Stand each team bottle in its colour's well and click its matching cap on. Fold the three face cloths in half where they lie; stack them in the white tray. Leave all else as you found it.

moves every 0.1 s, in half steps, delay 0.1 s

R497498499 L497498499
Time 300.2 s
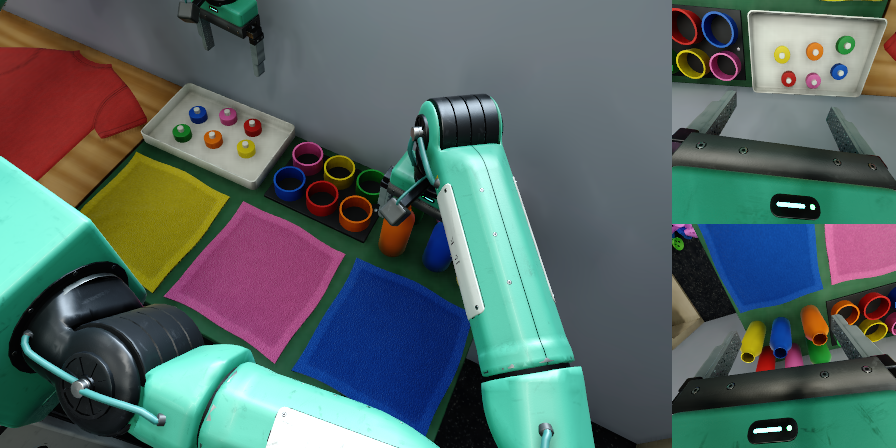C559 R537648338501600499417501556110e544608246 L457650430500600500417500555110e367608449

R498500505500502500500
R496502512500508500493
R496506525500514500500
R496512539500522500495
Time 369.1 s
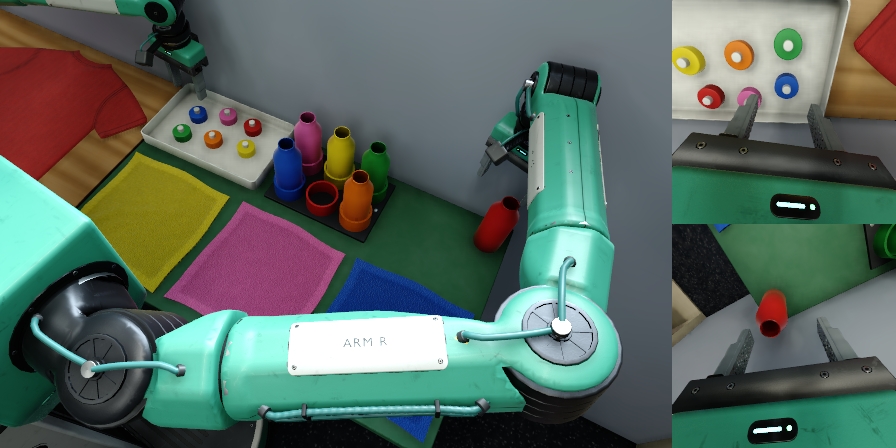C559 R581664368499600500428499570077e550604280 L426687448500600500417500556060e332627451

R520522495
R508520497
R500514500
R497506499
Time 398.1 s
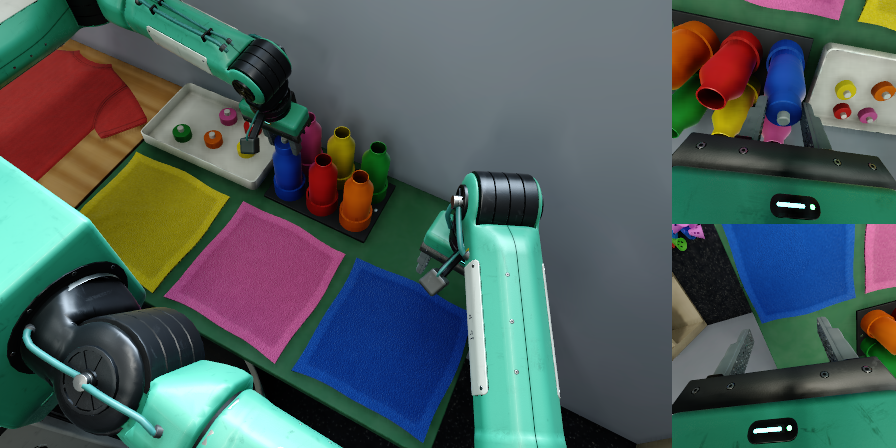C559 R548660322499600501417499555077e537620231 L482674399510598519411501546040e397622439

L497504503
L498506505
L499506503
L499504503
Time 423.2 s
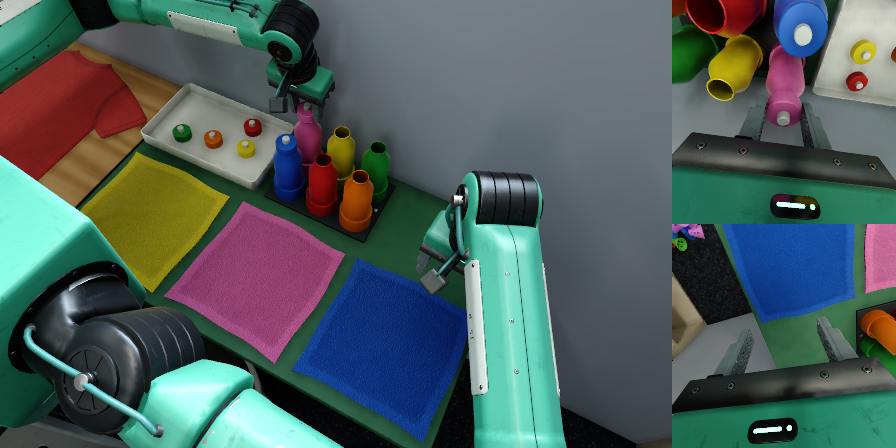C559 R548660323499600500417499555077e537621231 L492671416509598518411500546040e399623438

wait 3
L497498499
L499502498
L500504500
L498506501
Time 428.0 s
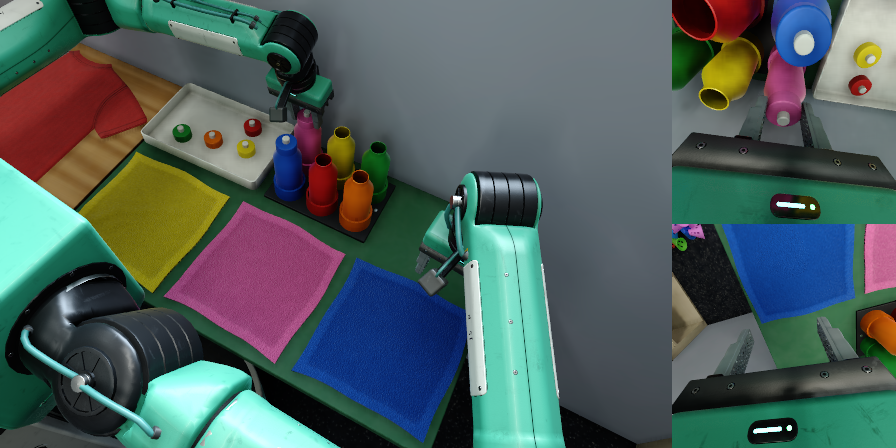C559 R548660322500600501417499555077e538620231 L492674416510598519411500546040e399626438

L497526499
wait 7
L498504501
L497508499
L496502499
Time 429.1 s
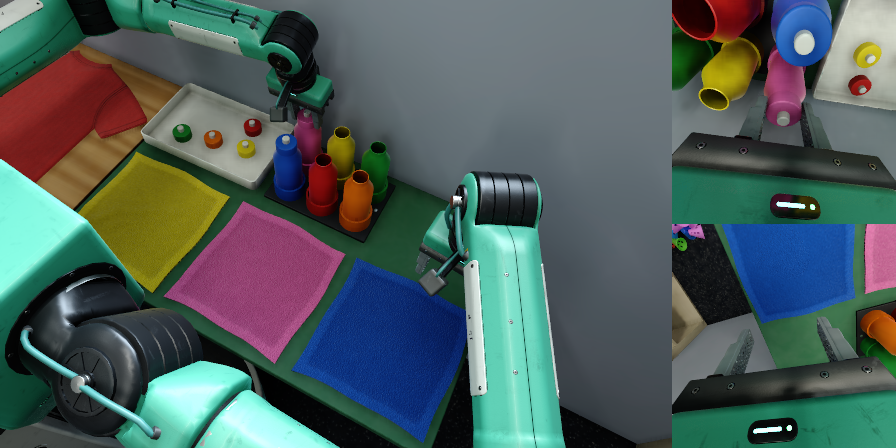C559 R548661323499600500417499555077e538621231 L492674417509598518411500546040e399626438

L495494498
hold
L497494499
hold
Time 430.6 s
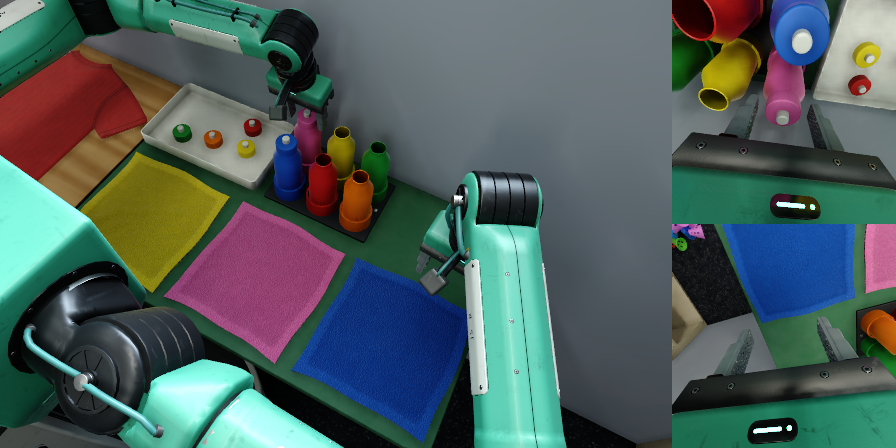C559 R548660323499600500417499555077e537621231 L491674416509598518412500547060e399626438

L497468499
L496460501
L484452510
L470452519
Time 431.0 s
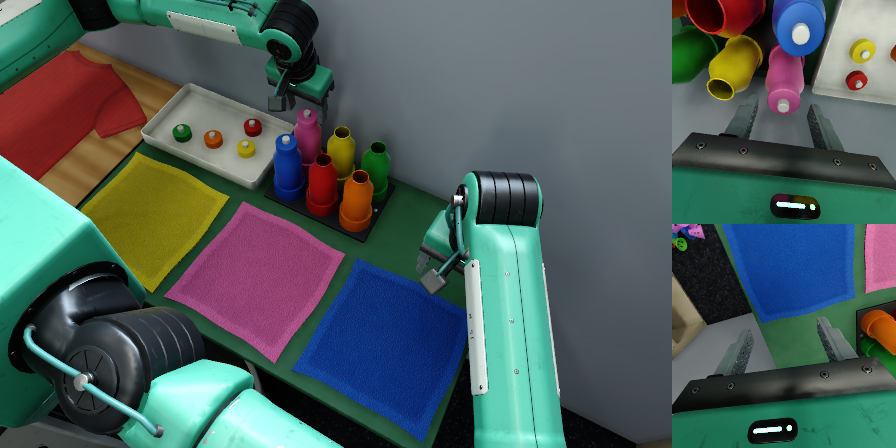C559 R548660323499600501417499555077e537621231 L491667417509598518412500547060e398622439

L450470532e453486524
L432488542e436494530
Re501500504 L426500549500498500500e428504531
L428508550500498500500e429512528
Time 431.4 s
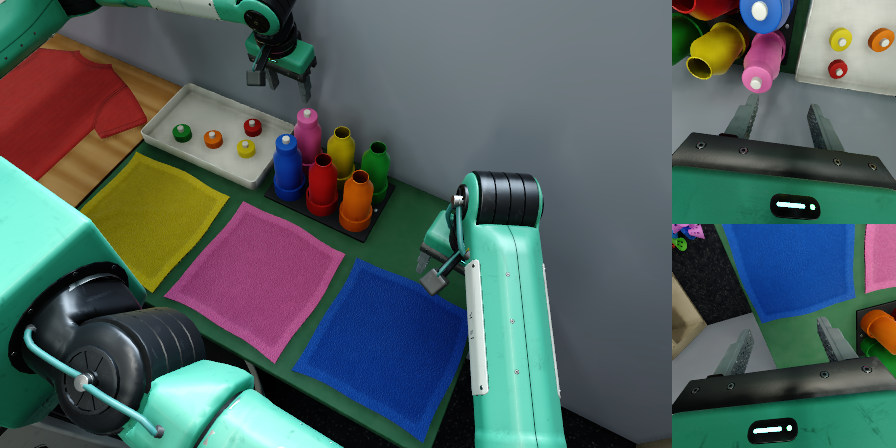C559 R548661323500600500417499555077e538622231 L479662425510598518412500547060e384620445

L433522546e428512525
Re500502500 L438544540500500500500e435526520
L451558536
L463568527
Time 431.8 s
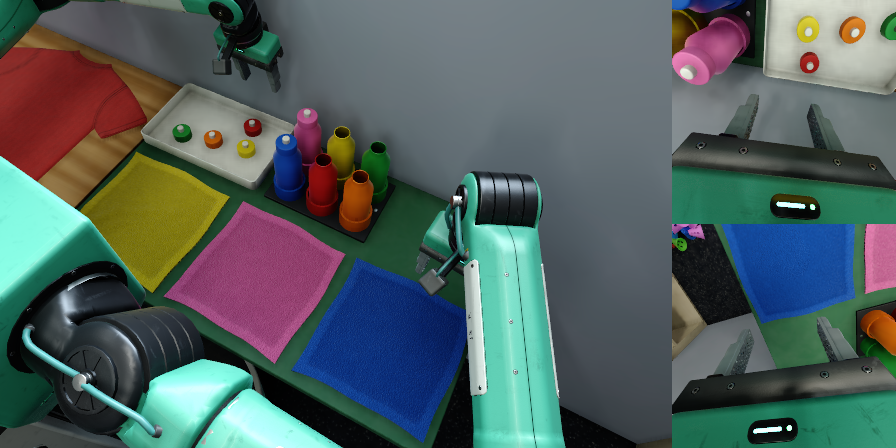C559 R548660323499600501417499555077e537621231 L466669435510598518411500546060e369625450

L472578522
L477582519
L482580515
L485580511e487534498
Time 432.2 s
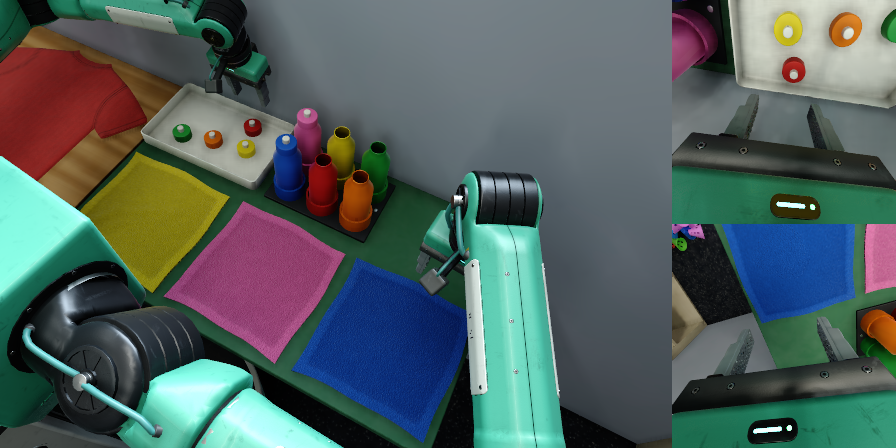C559 R548660323499600501417499555077e537621231 L460689440510598518411500546060e363635450

L490576508
L495566504
L497554503
L499542503
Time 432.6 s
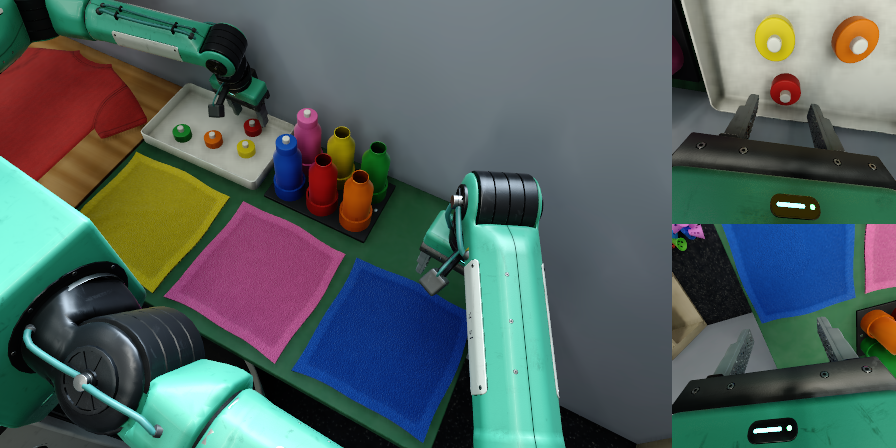C559 R548660323499600501417499555077e537621231 L459703441509598518411500546060e362642449

L498530501
L497520499
L497510499
hold
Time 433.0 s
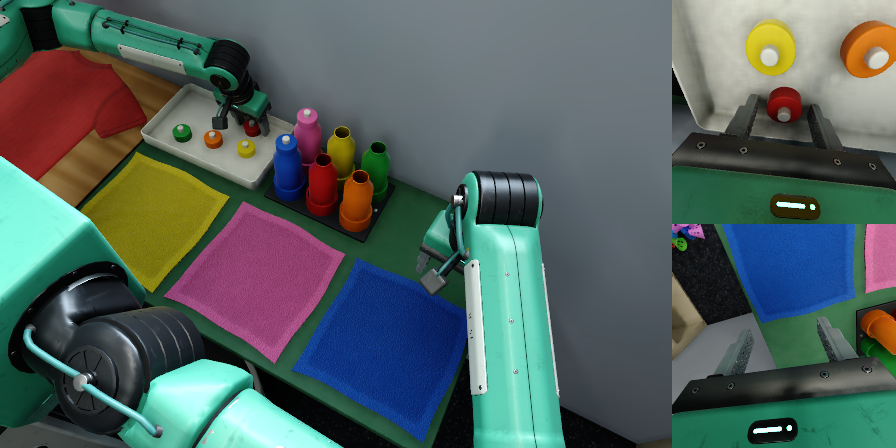C559 R548660323499600501417499555077e537621231 L459709441510598518411500546060e362645448

hold
L497498499502500499460
L497498499502500499460
L498498501499500498460
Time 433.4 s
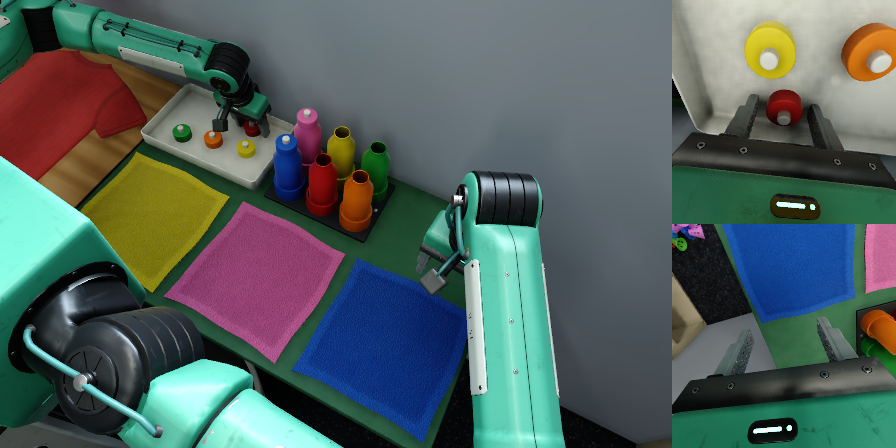C559 R548660323499600500417499555077e537621231 L459709441510598519411500546040e362645448

L498498501499500498460
L497498499
hold
hold
hold
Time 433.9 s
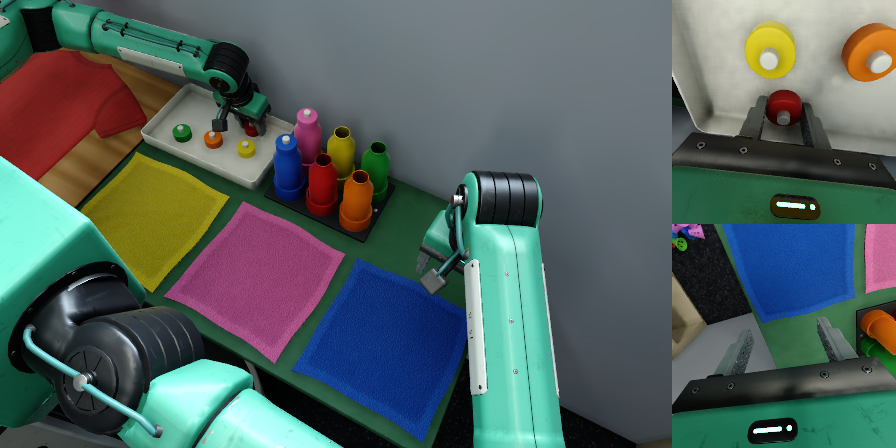C559 R548660323499600500417499555077e537621231 L459709441510598519411501546040e362645448

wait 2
L497490499
L497480499
L496470499
L495462498e501478504
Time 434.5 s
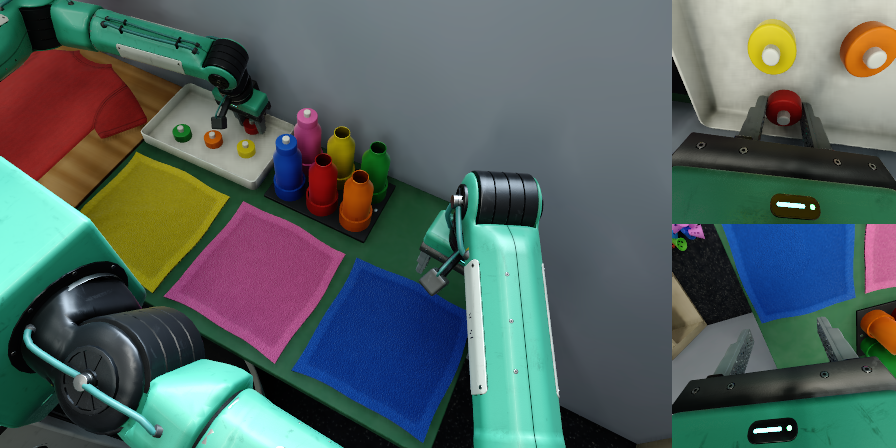C559 R548660323499600500417499555077e537621231 L458705441510598519411501546040e362643449

L496450495e504470505
L495440491
L494432483
L493424475
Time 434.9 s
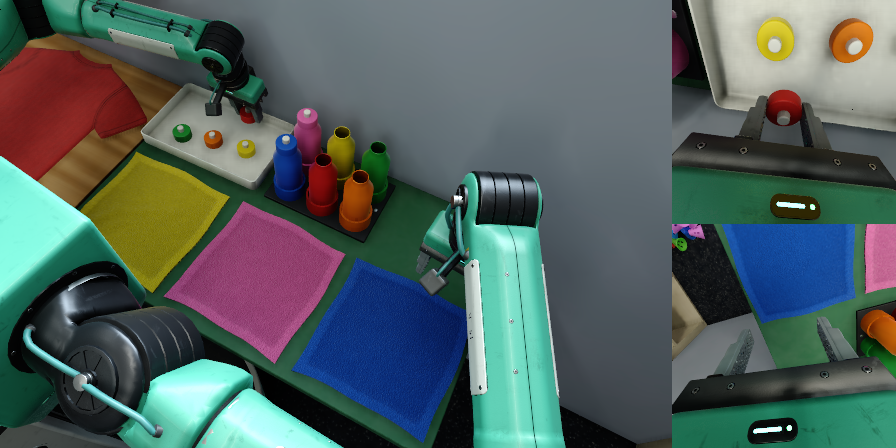C559 R548660323499600500417499555077e537621231 L458693439511598519411501546040e361637450

L493422462
L493422454e515462501
L491424450501500502500e517460501
L491426450e521464499
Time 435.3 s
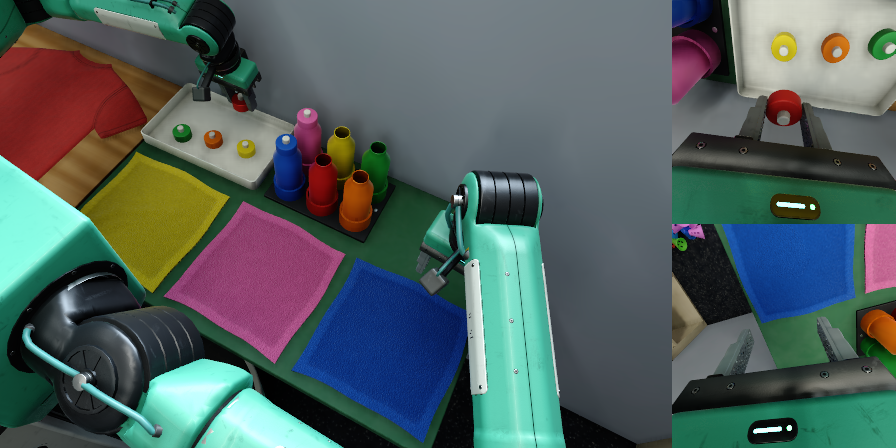C559 R548660323499600500417499555077e537620231 L457674428510598519411500546040e364628451

L499428448e530466496
L511432446e542466494
L529446442e559470486
L545462440e573476479
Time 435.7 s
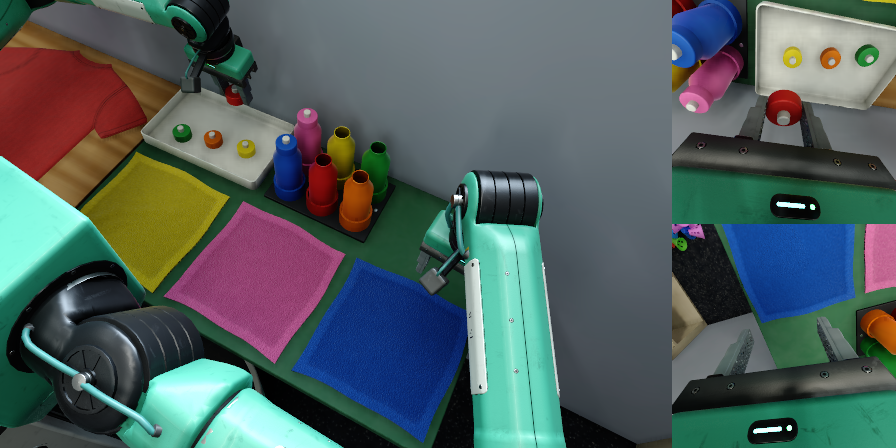C559 R548660323500600500417499555077e537621231 L460662418510598519411500546040e373621449

Re501498504 L562478445
L571490448
L572498450
L570502451
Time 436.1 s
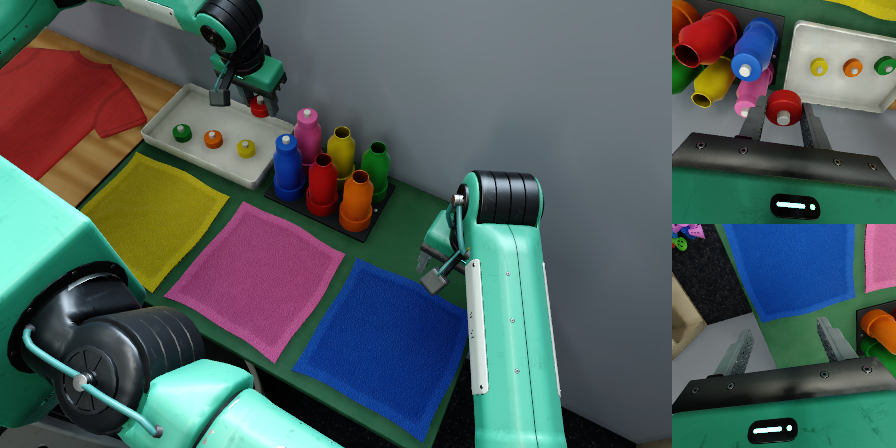C559 R548661323499600500417499555077e537620231 L476659406509598519411499546040e391617442

L569500453
L567500456
L559500461
L550498466
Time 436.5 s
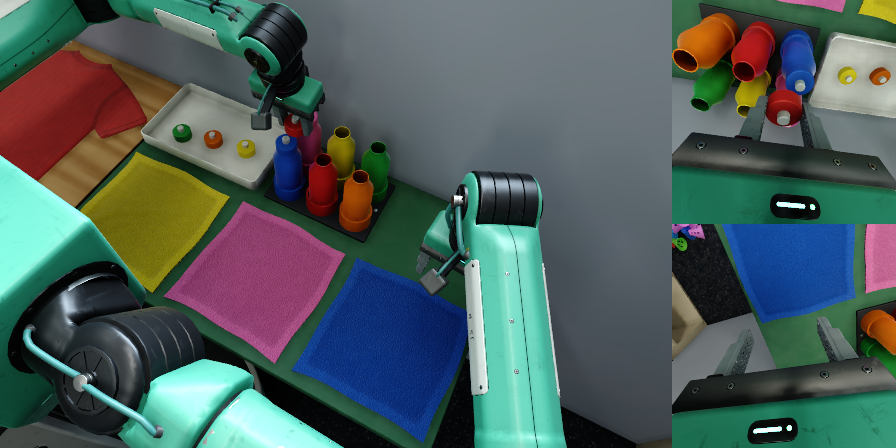C559 R548661323499600500417499555077e537621231 L491659396509598519411499546040e406617433

L539498472
L532498476
L524498483498500501500
L513498489
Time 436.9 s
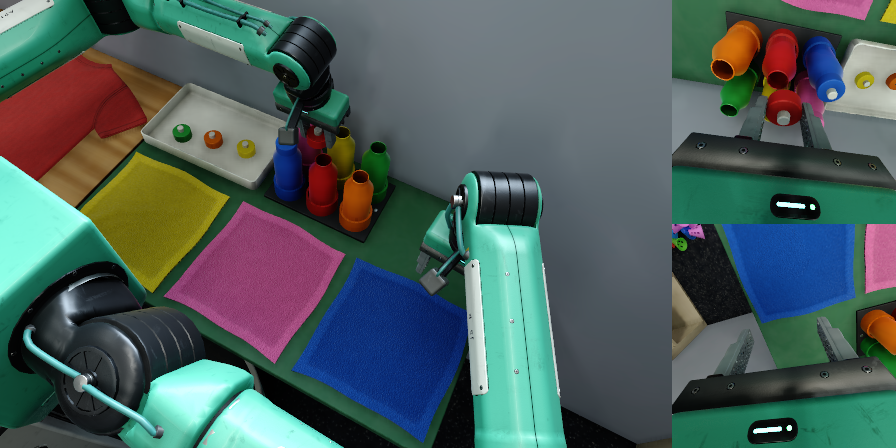C559 R548660323500600500417499555077e537620231 L499659391509598518411499546040e414617427

L504500494
hold
hold
hold
L497508499
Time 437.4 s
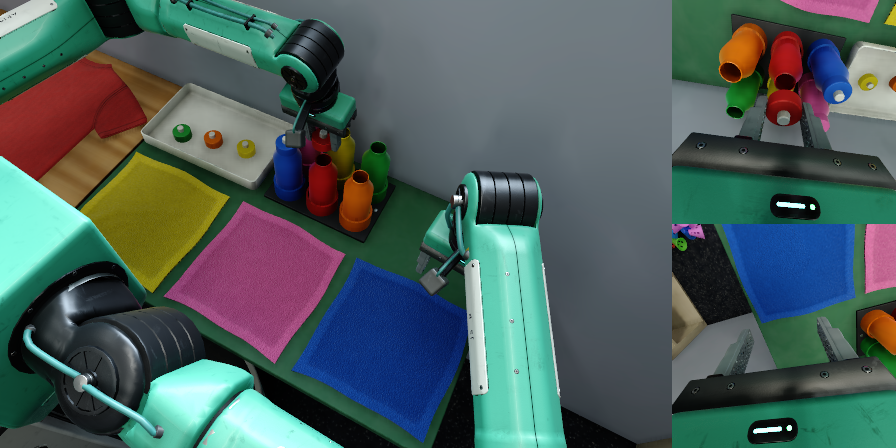C559 R548660323500600500417499555077e538620231 L500660390509598518411500546040e415617426

L497522499
L496532501501502497500e497512503
L496536501
L497532499
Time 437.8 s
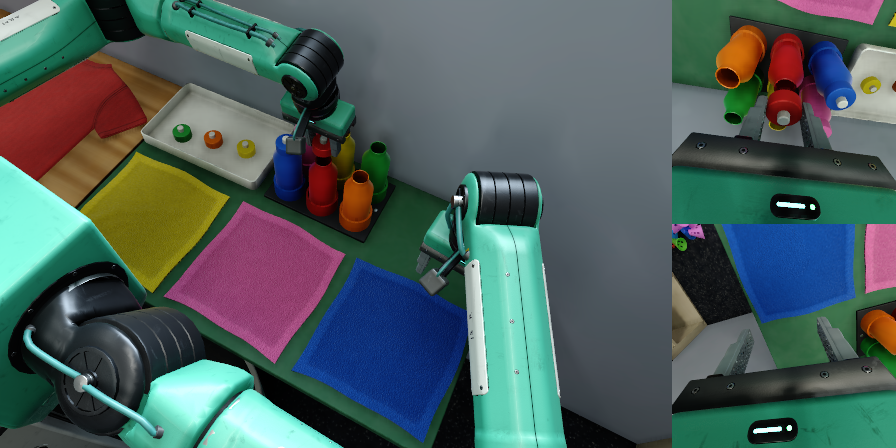C559 R548661323499600500417499555077e538621231 L500667390510598519412500547040e414620427

L497526499
L497516499
hold
hold
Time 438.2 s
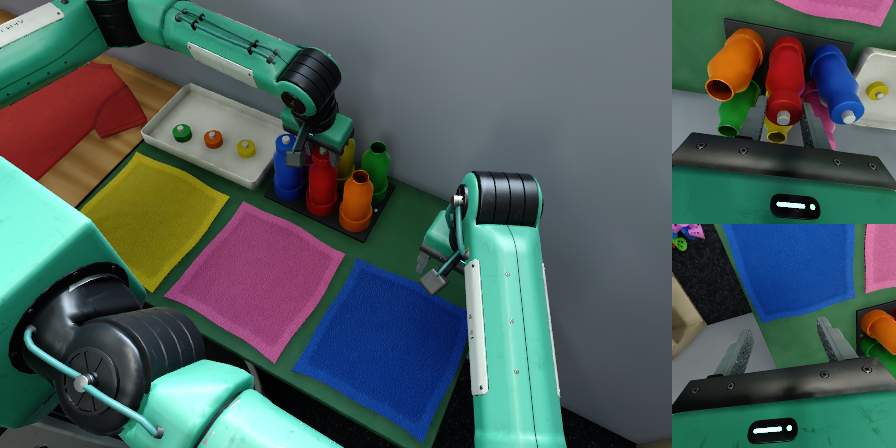C559 R548660323499600501417499555077e538621231 L500671390510598519412500547040e414623427

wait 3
L496500501
L496504499
L497506499
L497506499
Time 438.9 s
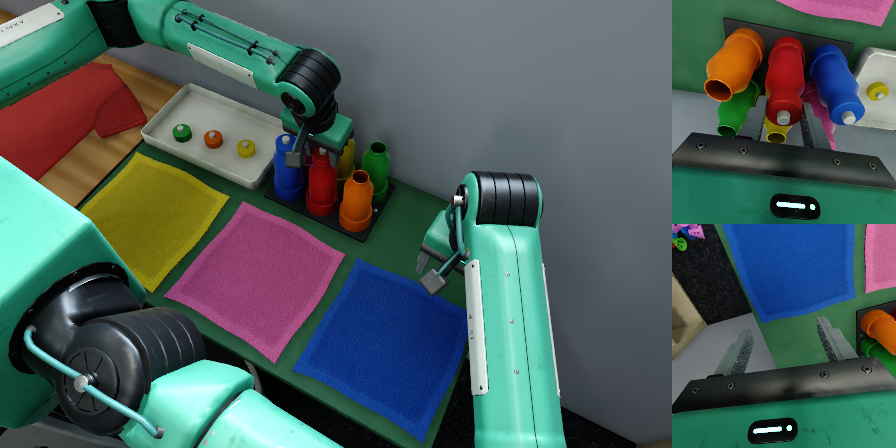C559 R548660323499600500417499555077e538621231 L500672390510598519412500547040e414623427

L497506499
L497506499
L496506501
L496508501
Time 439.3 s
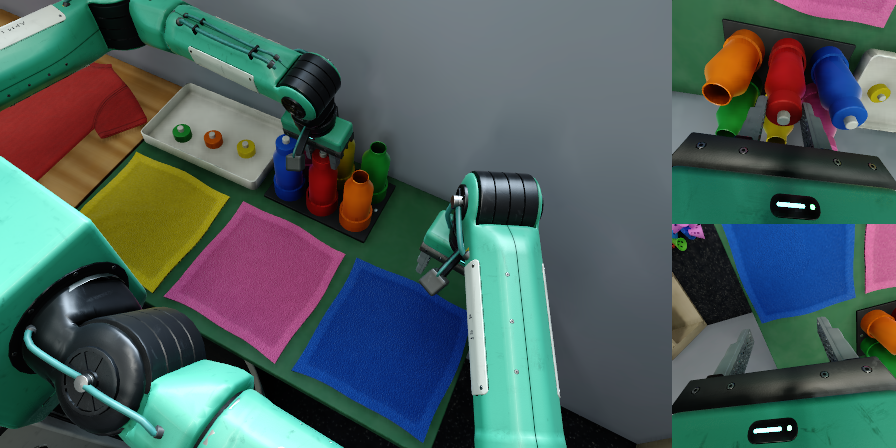C559 R548660323499600500417499555077e538621231 L500673390510598519412500547040e414624427

L497508499
L497506499
L497506499
hold
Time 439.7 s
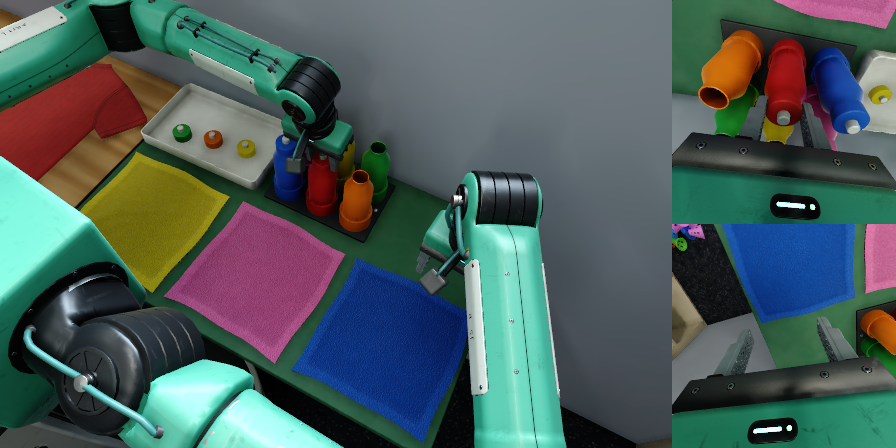C559 R548660323500600501417499555077e538621231 L500674390510598519412500547040e414625427

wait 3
L497510499
L497516499
L497520499
L497520499
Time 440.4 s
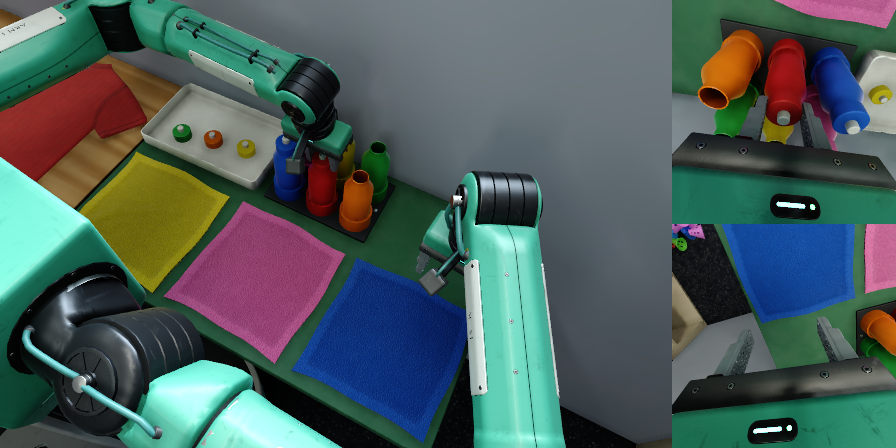C559 R548660323500600501417499555077e538621231 L500675390510598519412500547040e414625427

L497522499
L497524499
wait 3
L497526499
hold
L497524499
hold
hold
L497504499
hold
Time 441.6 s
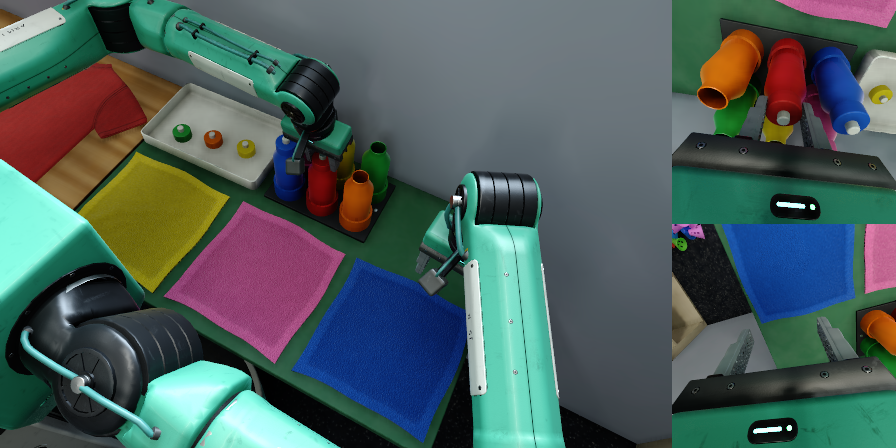C559 R548661323499600500417499555077e538621231 L500675390510598519412500547040e414625427

L497498499
L497492497
L497490499
hold
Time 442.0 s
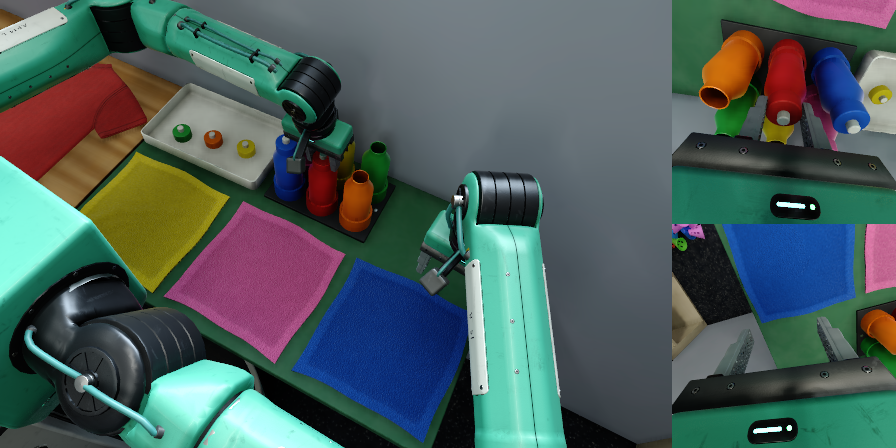C559 R548660323499600501417499555077e538621231 L500674390510598519412500547040e414625427

L496496499
L496498499
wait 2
L497502499
L497506499500500500520
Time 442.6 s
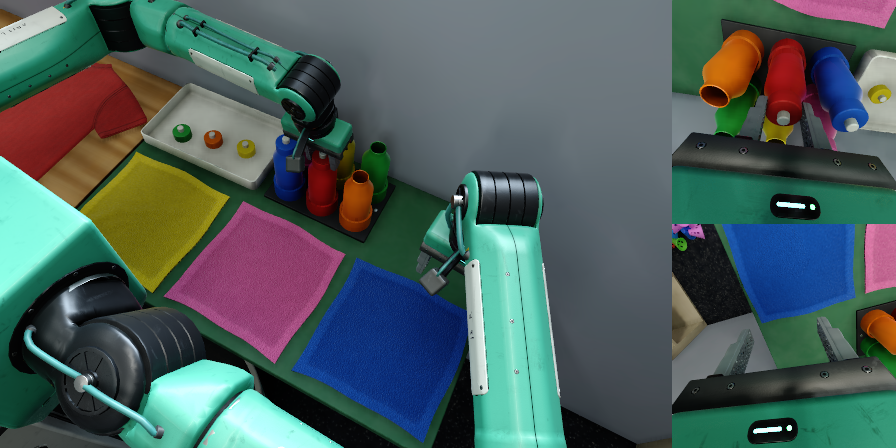C559 R548660323499600501417499555077e538621231 L500674390510598519412500547040e414625427

hold
hold
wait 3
L498492501
L497484499
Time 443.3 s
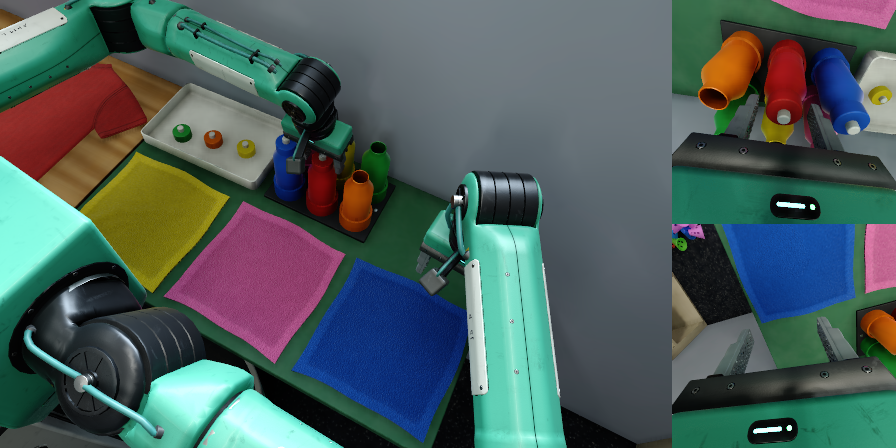C559 R548660323499600500417499555077e538621231 L500674390510598519412500547060e414625427

L496474499
L496466499
L492456503
L486452509
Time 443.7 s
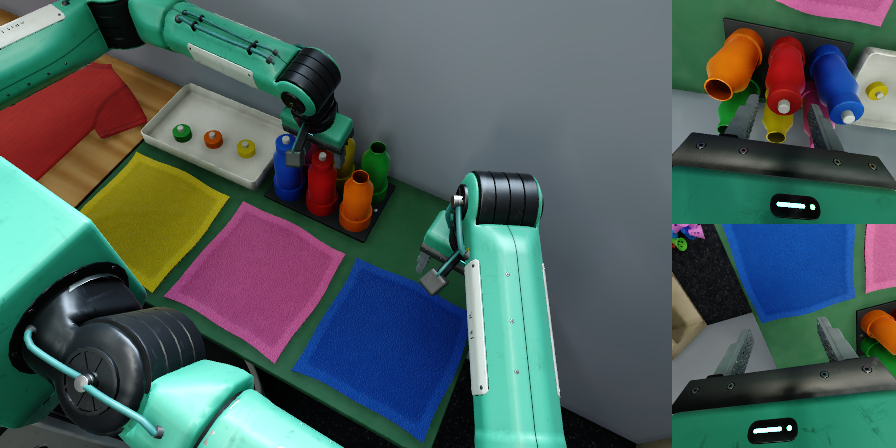C559 R548660323499600500417499555077e538621231 L500668390510598518412500547060e414622427

L467462522
L448478535e458490533
L437490545e441496543
L433496550e436498543
